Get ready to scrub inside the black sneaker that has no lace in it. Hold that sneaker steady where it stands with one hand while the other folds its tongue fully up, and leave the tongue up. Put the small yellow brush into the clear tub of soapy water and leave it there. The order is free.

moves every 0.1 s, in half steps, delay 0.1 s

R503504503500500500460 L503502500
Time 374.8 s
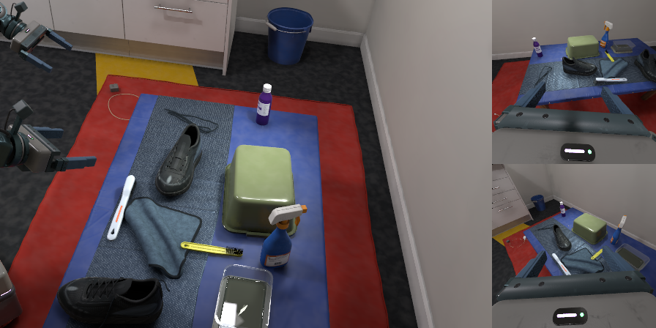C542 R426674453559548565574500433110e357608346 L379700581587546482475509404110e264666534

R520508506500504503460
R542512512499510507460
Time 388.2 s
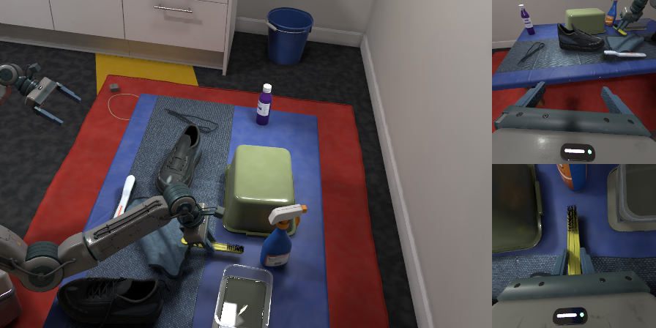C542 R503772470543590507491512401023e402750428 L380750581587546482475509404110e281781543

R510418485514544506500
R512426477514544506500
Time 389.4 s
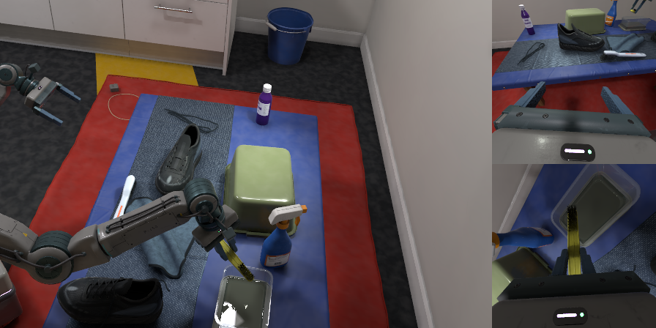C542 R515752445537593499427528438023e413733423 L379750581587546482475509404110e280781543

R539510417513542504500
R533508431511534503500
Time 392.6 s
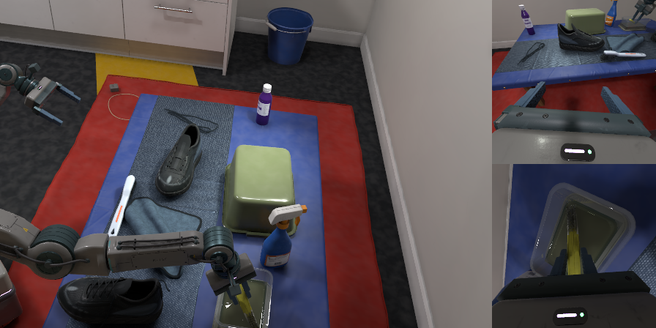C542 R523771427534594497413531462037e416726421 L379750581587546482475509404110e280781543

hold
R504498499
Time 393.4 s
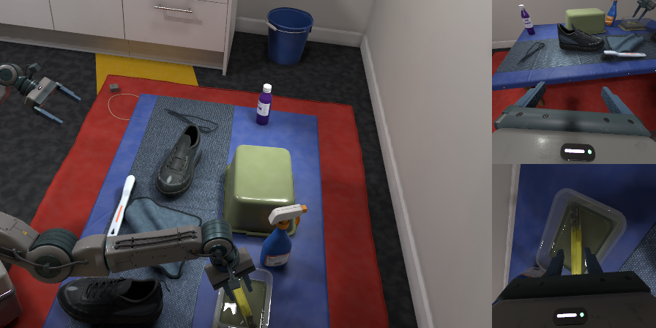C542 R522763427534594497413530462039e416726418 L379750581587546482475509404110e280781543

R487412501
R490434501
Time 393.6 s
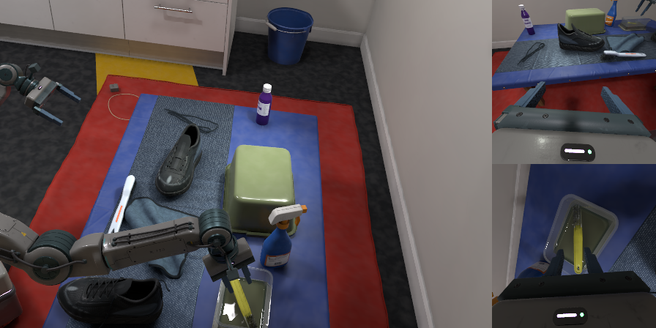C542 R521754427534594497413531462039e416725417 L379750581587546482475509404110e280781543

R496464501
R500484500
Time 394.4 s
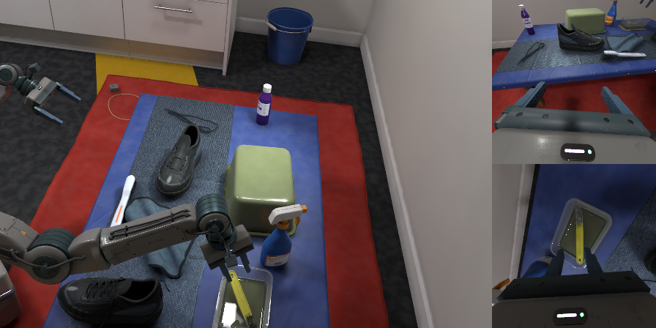C542 R519745427534594497413530462039e417723416 L380750581587546481475509404110e281781543

R457504616487478504540 L598500494485506481500
R452504631486476506540 L612498494482506479500
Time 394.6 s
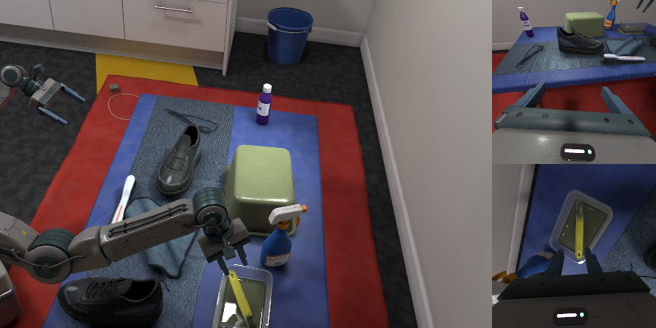C542 R516745433534594497414529458039e416725418 L385750580588543479474507404110e283780542

R449502637486474506540 L617500494480504477460
R448502638486474506535 L622498495480500477478
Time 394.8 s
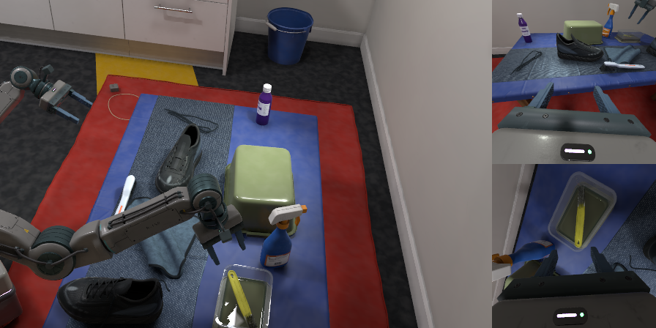C542 R512745444533594495417526451075e415729424 L393750580590537475472504404070e288778542

R447502637486474506500 L622500495480500480500
R447502637486474506500 L622500495480498483500
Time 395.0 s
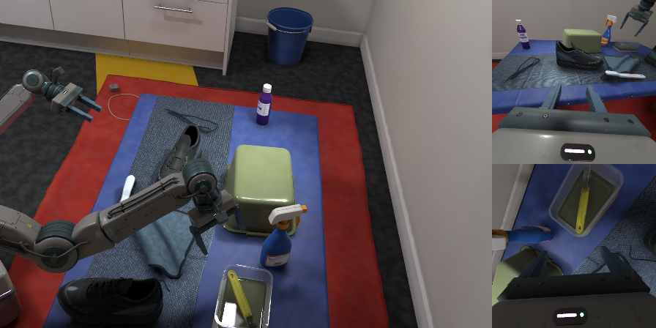C542 R508745455532595494420523444110e414731430 L403749579592530473471500404048e293775542

R447502637486474506500 L622500495479496484500
R448502638486474506500 L620500497480494486500
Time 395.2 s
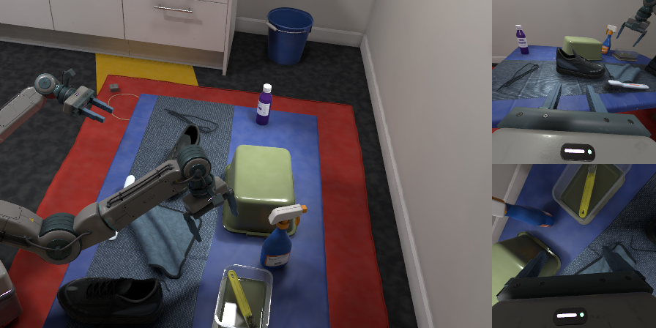C542 R504744466531595492424520438110e413734438 L413749579593523471471496404048e298772542

R448502638486474506500 L622502498480492489500
R448502638486476506500 L622504498483490491500
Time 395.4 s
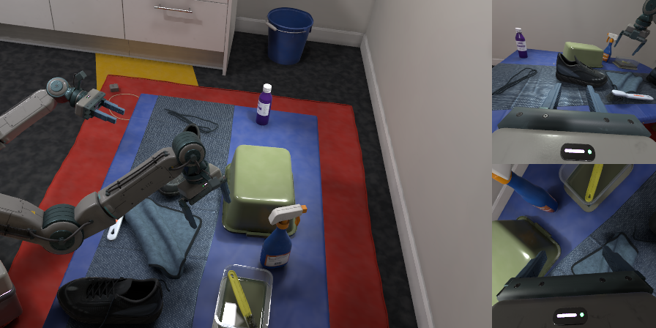C542 R499744477531595490429516432110e411735447 L422749579594518471472492404048e303768543

R448500638486476506500 L622504498483488494500
R448502638486476506500 L622504498483486497500
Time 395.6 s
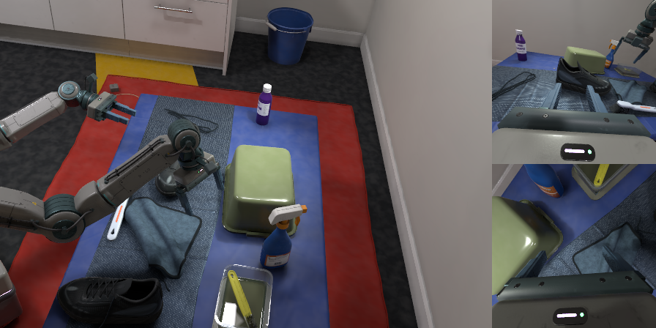C542 R495744488530595489434512426110e409735456 L432749579595513472474488404048e309764544

R448500638486474506500 L620506500483486500500
R445500638486474506500 L617506500486486503500
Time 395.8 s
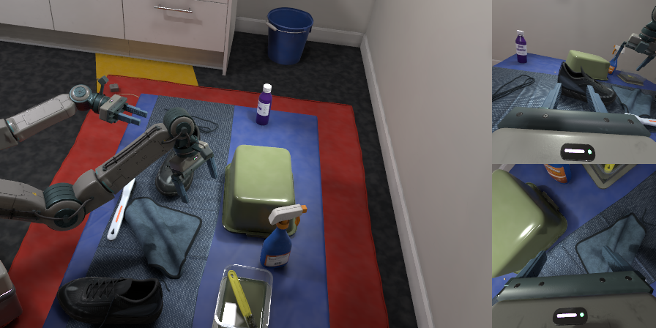C542 R491744499530595487439508421110e407735465 L442749579596511475477484404048e314759545

R447500637487474504500 L613508501489486506500
R447500637487474504500 L596506501491486506500
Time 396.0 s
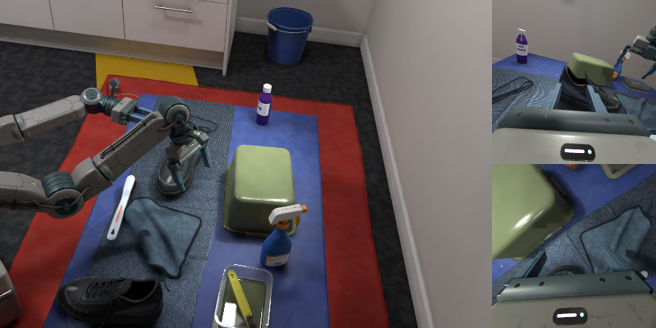C542 R486744510529595485445504417110e404733474 L451749578597510478480479404048e320752547

R448502638486474506500 L574506501493490507500
R448502638486474506500 L545506500
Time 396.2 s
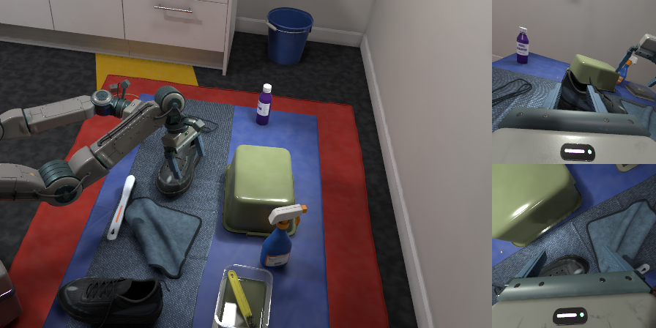C542 R482744521529594484451500413110e400731482 L460750578598510481484476404048e325744550

R449500634486476506500 L523504503499496504500
R455500614490478504500 L510504501
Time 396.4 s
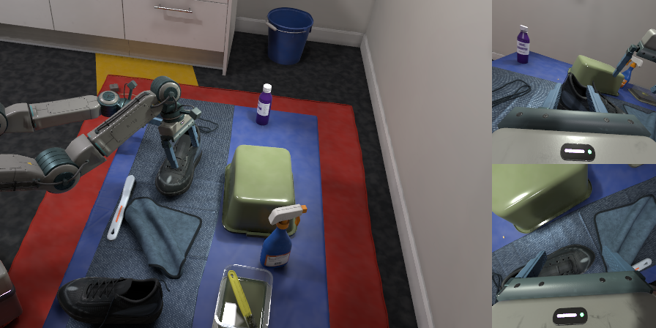C542 R477744532529594482457496410110e397727490 L464750579598512483486474404048e329738551

R465500590491482503500
R478502555
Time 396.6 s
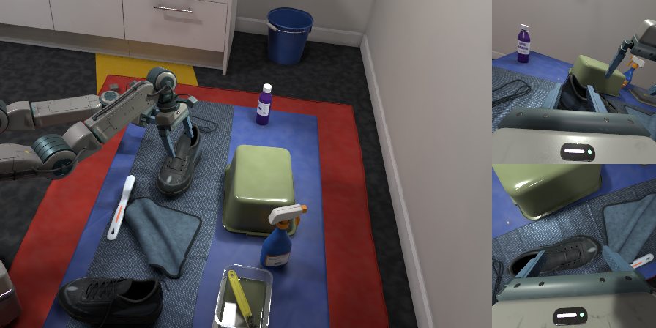C542 R473743542529594480463492407110e394721496 L465750579598512483487474404048e329737551

R490504530
hold
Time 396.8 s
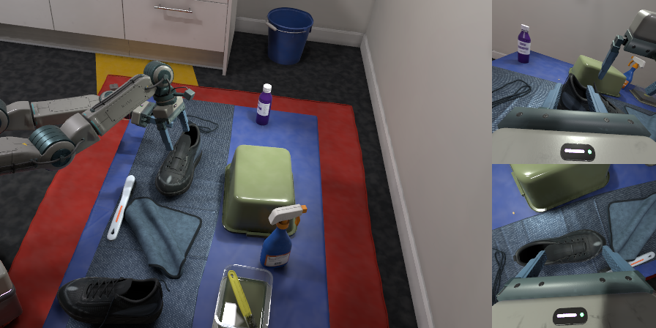C542 R471743548529593480467490406110e393718500 L465750579598512484487474404048e329737551

hold
L503504500
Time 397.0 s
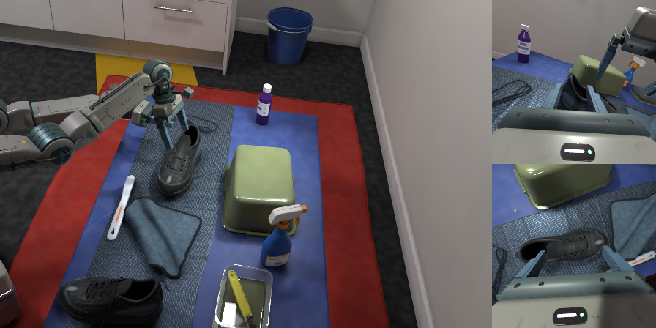C542 R470743549529593479467490406110e392718500 L465750579598513484487474404048e329737551

hold
hold
hold
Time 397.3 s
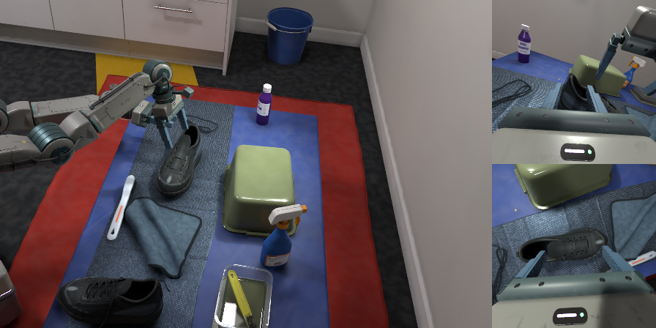C542 R470743549529593480468490406110e392718500 L465750579598513484487474404048e329737551

L506506500
L506508500
hold
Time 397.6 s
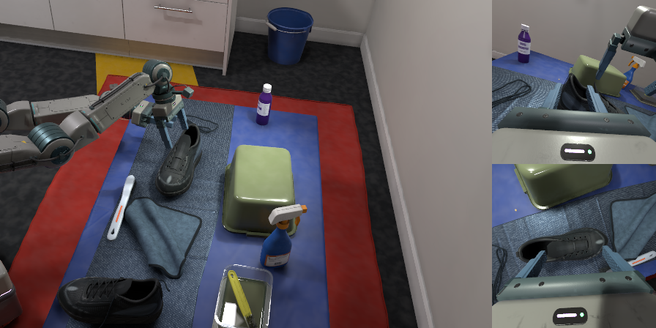C542 R470743549529593480468490406110e392718500 L465750579598513484487474404048e330737552

hold
hold
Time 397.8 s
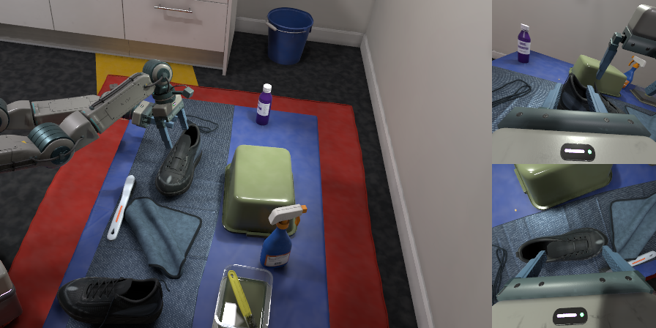C542 R470743549529593480467490406110e392718500 L465750579598513484487474404048e330736552

hold
R501502501 L503502500
hold
Re499502504 Le497518497
R503502500e500508506 Le497526497
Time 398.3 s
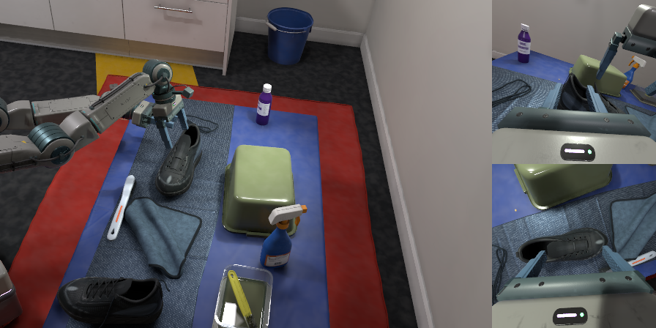C542 R470743549529593480467490406110e392717500 L465750579598513484487474404048e330736552

Re500512506 Le497536497
R503502500e501514507 Le499538496
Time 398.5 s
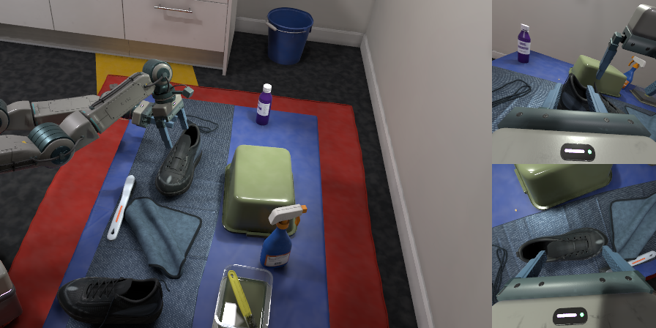C542 R470743550529593480467490406110e392718501 L465750579598513484487474404048e330738552

Re501516507 Le499542496
Re501518507 Le499546496
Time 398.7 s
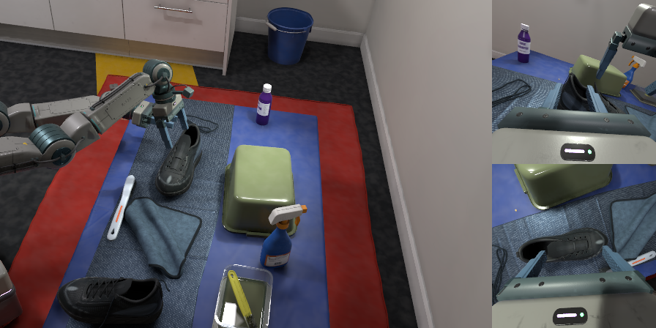C542 R470743549529593480467490406110e393719501 L465750579598513484487474404048e330740551

Re503518509 L503502500e500548497
Re503520509 Le500550497
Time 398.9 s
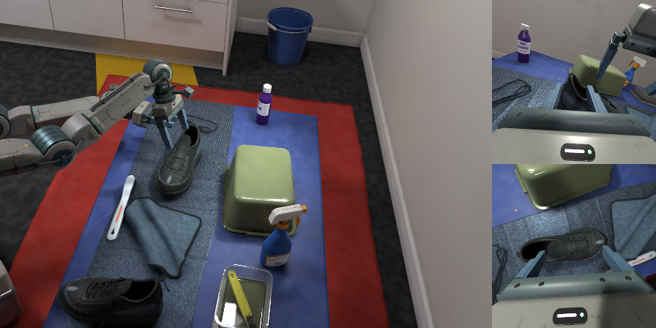C542 R470743549529593480467490406110e393721501 L465750579598513484488474404048e330743551

Re503520509 Le503552497
Re503520509 Le503552497
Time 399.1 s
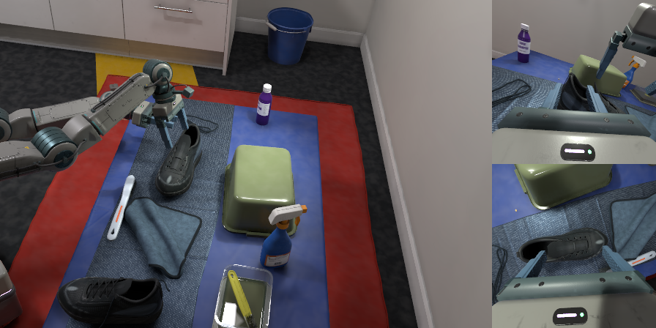C542 R470743550529593480467490406110e394722501 L465750579598513484487474404048e330747551

Re503518509 Le503552500
Re503518509 Le503550500
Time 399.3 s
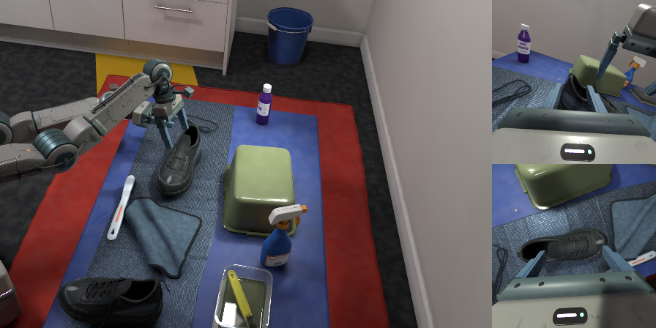C542 R470743550529593480467490406110e394724502 L466750579598513484487474404048e331751550

Re503516509 Le504548501
Re503514509 Le504546501
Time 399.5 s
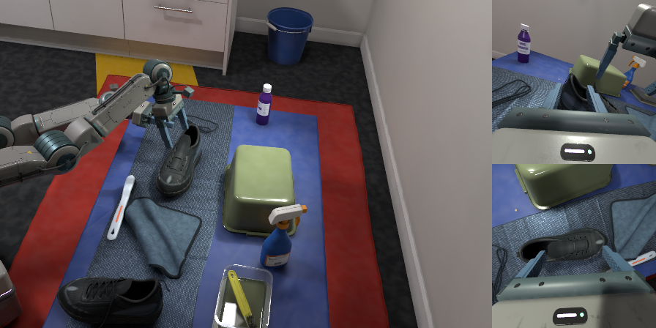C542 R470743550529593480468490406110e395726502 L466750579598513484487474404048e331755550

Re501512507 Le506544503
Re501512507 Le506544503
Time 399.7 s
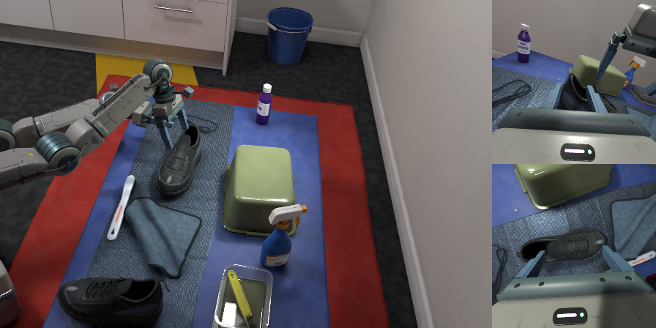C542 R470743550529593480467490406110e395727503 L465750579598513484487474404048e331758550

Re501510507 Le506544503
Re500510506 Le507544504
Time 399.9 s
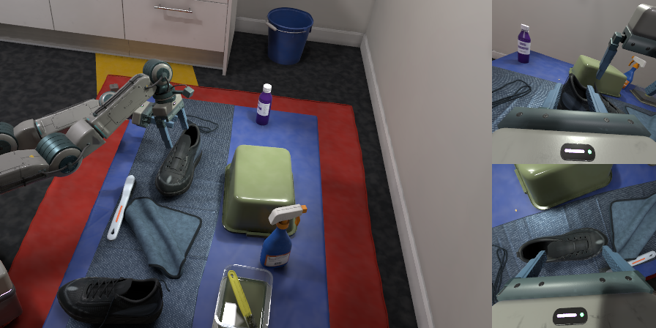C542 R470743550529593480467490406110e395728503 L466750579598513484488474404048e332761550

Re500506506 L503504500e507540504
Re499506504 Le504534504
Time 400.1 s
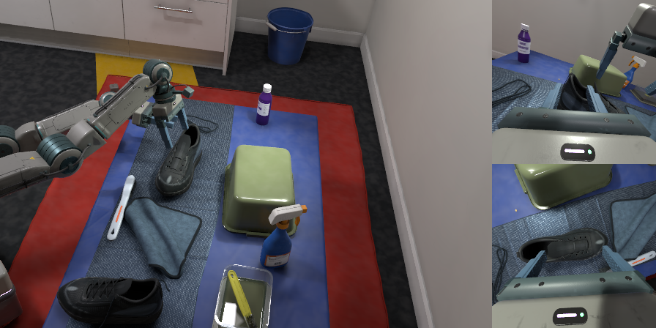C542 R470743550529593480467490406110e396729503 L465750579598513484487474404048e333765551

Re499502504 Le504528504
Re499502504 Le503524503
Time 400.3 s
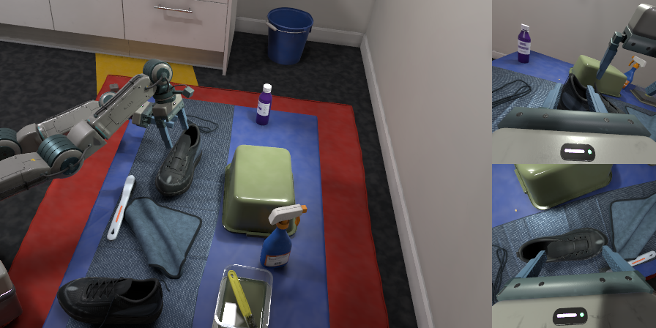C542 R470743550529593480467490406110e396730503 L466750579598513484488474404048e333768551

R503506500
Re497502503 Le500516503
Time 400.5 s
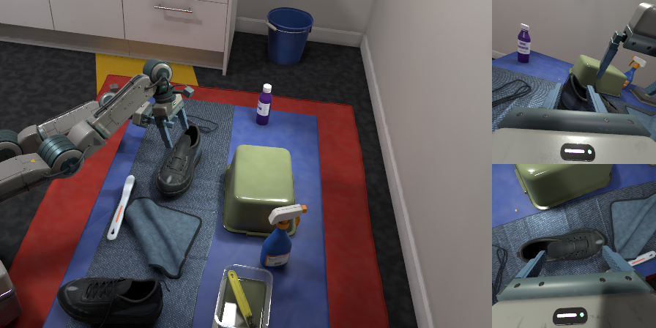C542 R470743549529593480467490406110e396730503 L466750579598513484487474404048e334769551

L501504499
hold
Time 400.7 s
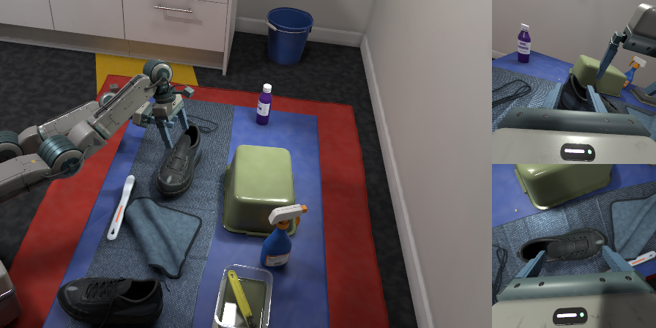C542 R470743549529593480467490406110e396730503 L466750579598513484488474404048e334770551

hold
hold
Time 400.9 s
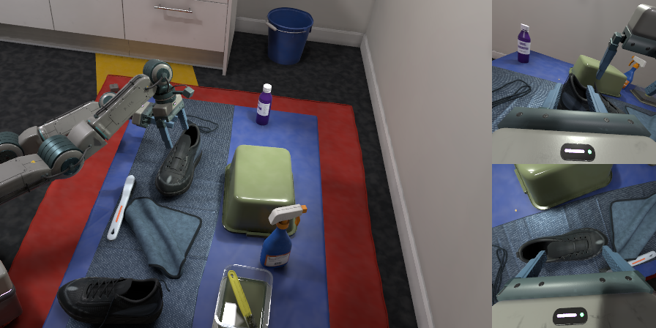C542 R470743549529593480467490406110e396730503 L466750579598513484487474404048e334771551

R500504500 L520510500500496500500
L540514500500492500500
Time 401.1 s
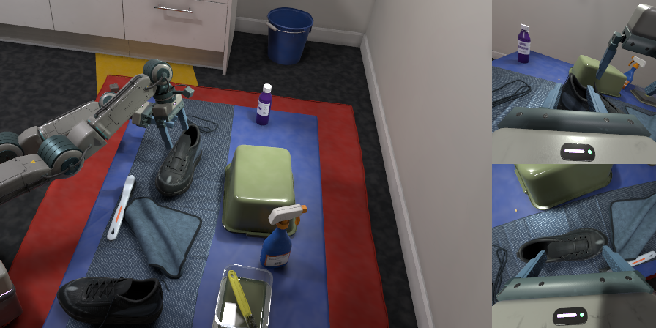C542 R470743549529593480467490406110e396730503 L466750579598512484487474404048e334771551

L557516498500490500500
L559516498500490500500
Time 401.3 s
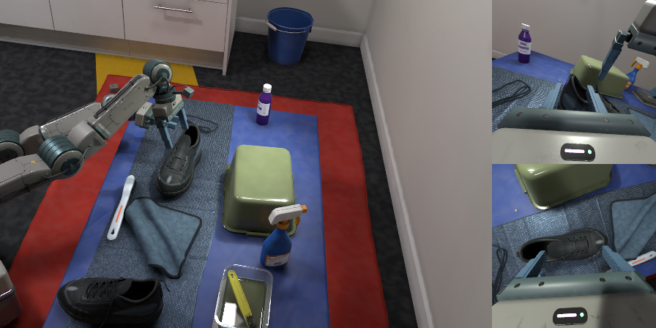C542 R470743549529593480467490406110e396730503 L469751579598512486490474404048e335769551

L554516498
L544516499
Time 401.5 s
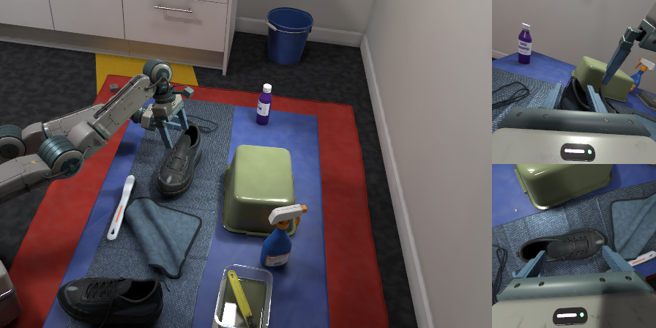C542 R470743549529593480467490406110e396730503 L474752578599512488492474404048e337764552

L537514497
L530514499
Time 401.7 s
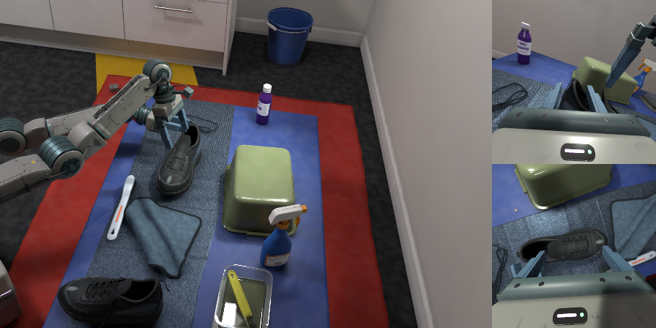C542 R470743550529593480467490406110e396730503 L477753578599512489493474404048e339758553

L521512502
L513510502500498500500
